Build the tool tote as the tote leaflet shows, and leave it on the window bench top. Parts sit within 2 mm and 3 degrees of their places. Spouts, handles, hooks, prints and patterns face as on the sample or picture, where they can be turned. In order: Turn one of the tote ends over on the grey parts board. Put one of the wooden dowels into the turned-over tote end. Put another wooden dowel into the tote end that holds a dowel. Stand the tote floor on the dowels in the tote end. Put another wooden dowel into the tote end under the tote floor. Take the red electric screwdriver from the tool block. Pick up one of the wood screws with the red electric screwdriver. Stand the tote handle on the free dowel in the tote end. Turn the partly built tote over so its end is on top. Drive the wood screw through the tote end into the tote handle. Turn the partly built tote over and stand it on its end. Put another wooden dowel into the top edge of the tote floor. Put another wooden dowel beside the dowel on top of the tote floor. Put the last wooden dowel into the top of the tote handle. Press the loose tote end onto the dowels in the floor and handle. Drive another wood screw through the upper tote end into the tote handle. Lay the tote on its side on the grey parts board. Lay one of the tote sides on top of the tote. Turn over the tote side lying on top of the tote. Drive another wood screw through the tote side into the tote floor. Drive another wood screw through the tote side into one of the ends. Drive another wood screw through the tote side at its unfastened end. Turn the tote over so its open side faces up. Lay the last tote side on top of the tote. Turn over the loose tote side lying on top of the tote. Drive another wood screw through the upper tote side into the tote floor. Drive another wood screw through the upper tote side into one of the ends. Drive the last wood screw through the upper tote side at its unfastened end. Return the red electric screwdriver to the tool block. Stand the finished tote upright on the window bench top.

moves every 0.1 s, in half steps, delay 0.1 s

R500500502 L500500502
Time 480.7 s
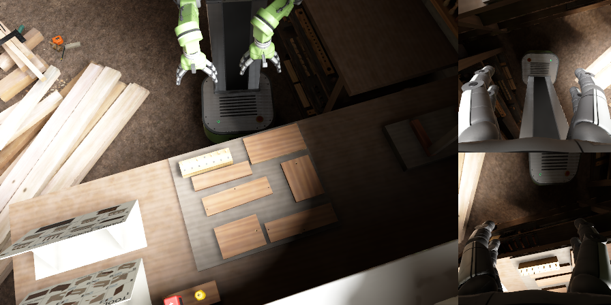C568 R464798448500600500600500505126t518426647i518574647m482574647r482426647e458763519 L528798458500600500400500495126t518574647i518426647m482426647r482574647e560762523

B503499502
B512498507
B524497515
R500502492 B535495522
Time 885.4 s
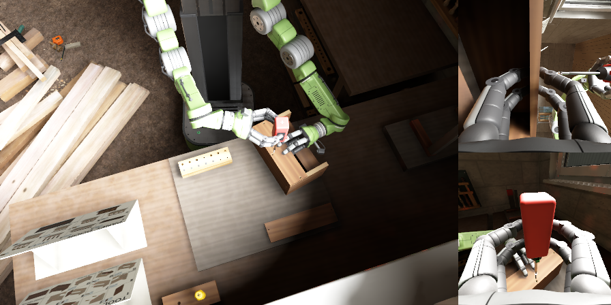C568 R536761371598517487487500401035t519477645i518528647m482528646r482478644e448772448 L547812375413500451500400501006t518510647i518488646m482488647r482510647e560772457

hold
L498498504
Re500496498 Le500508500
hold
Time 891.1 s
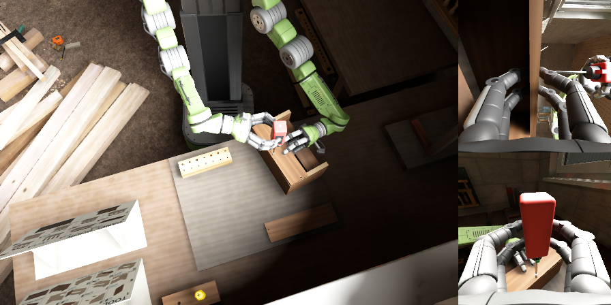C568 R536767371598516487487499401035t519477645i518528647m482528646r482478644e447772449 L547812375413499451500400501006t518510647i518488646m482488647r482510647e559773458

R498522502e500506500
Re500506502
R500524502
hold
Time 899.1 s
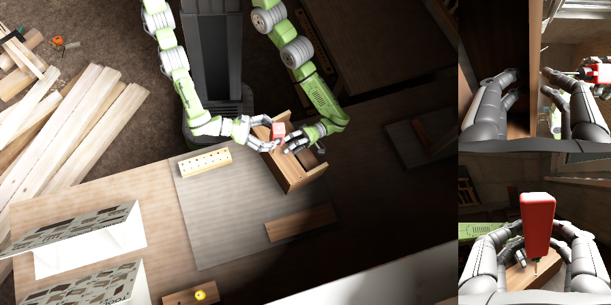C568 R535771371598515488488498401035t519477645i518528647m482528646r482477644e446774449 L547813375413499451500400501022t518519647i518481646m482481646r482519647e560773457

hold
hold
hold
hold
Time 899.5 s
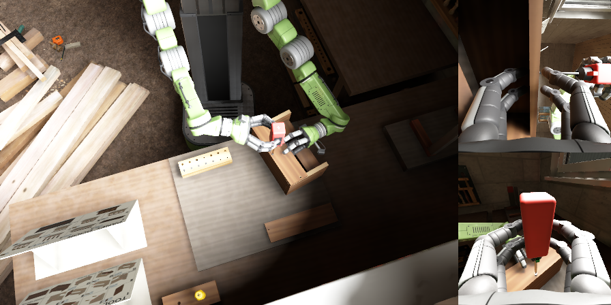C568 R535771371598515488488498401035t519477645i518528647m482528646r482477644e446774449 L547813375413499451500400501022t518519647i518481646m482481646r482519647e560773457

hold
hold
R500516502
R500510502
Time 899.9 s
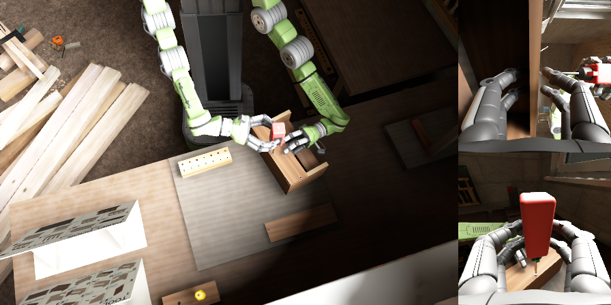C568 R535771371598515488488498401035t519477645i518528647m482528646r482477644e446774449 L547813375413499451500400501022t518519647i518481646m482481646r482519647e560773457

R502504500
R500498502
hold
R498498504
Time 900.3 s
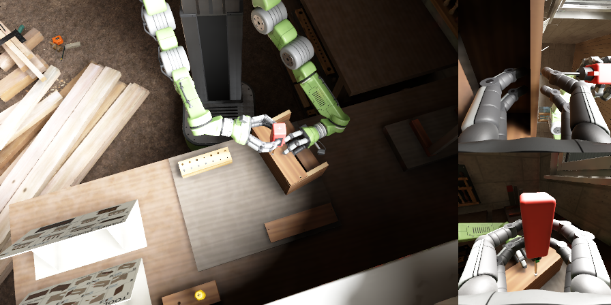C568 R536771370598517488488499401035t519477645i518528647m482528646r482477644e447774449 L547813375413499451500400500022t518519647i518481646m482481646r482519647e560773457

hold
hold
hold
hold
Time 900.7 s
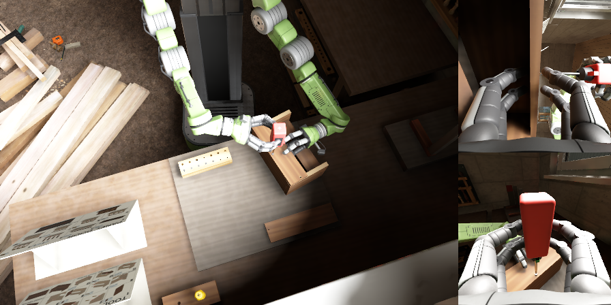C568 R536771371598517487487499401035t519477645i518528647m482528646r482477645e447774450 L547813375413499451500400501022t518519647i518481646m482481646r482519647e560773457

Lt500494500i500504500m500505500r500494500
hold
Lt500494500i500504500m500505500r500494500
Lt500494500i500504500m500505500r500494499
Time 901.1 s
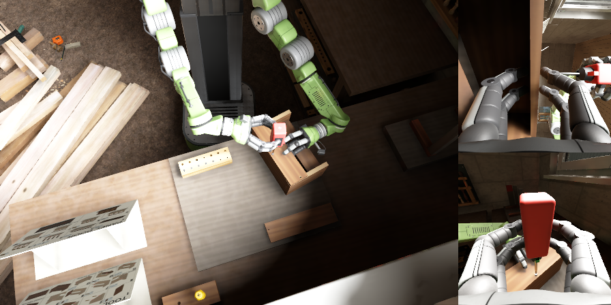C568 R536771371598517487487499401035t519477645i518528647m482528646r482477645e447774450 L547813375413499451500400501015t518514647i518483646m482484647r482515647e560773457

Lt500494499i500504500m500505500r500494499
Lt500500499i500504500m500505500r500499499
Lt500498499i500501500m500501499r500498499
Lt500492497i500507497m500509496r500491496
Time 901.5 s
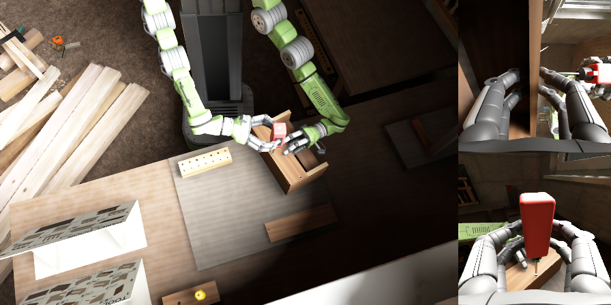C568 R536771371598517487487499401035t519477645i518528647m482528646r482477645e447774450 L547813375413499451500400501009t518511647i518486647m482487647r482512647e560773457

Lt500486495i500513494m500515493r500483493
Lt500483493i500518492m500520491r500478490
Li500518492m500520491
Lt500485493
